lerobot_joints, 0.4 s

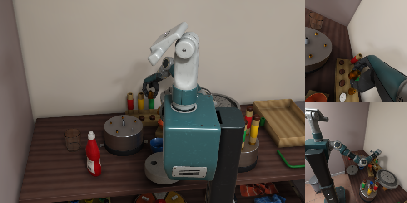R joints -37 48 75 69 71 -71 -38, 167 -757 1008, 0 0 -100, 90 -44 0, 22, tips 15 27 124, 23 65 125, 6 62 125, -10 43 56, -22 42 51. Torso joints 828. Base. Camera 128 1001 2010, 1 -86 -51, -100 -2 1
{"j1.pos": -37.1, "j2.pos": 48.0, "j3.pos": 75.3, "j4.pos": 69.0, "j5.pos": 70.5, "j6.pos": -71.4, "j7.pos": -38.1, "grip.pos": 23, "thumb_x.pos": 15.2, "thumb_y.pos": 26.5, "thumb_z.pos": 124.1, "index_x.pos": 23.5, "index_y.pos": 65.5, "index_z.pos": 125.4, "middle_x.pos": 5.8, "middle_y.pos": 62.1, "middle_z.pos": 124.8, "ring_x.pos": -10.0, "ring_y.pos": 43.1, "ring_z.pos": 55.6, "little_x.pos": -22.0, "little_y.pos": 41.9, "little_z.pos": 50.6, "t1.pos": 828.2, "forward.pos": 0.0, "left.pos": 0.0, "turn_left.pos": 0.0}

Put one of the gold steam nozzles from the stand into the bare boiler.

{"j1.pos": -33.3, "j2.pos": 48.8, "j3.pos": 67.5, "j4.pos": 74.9, "j5.pos": 76.2, "j6.pos": -75.8, "j7.pos": -45.7, "grip.pos": 7, "thumb_x.pos": 15.7, "thumb_y.pos": 39.6, "thumb_z.pos": 120.7, "index_x.pos": 22.7, "index_y.pos": 57.9, "index_z.pos": 123.3, "middle_x.pos": 5.7, "middle_y.pos": 56.5, "middle_z.pos": 122.8, "ring_x.pos": -9.9, "ring_y.pos": 42.6, "ring_z.pos": 55.9, "little_x.pos": -21.4, "little_y.pos": 41.4, "little_z.pos": 50.9, "t1.pos": 828.2, "forward.pos": 0.0, "left.pos": 0.2, "turn_left.pos": 0.0}
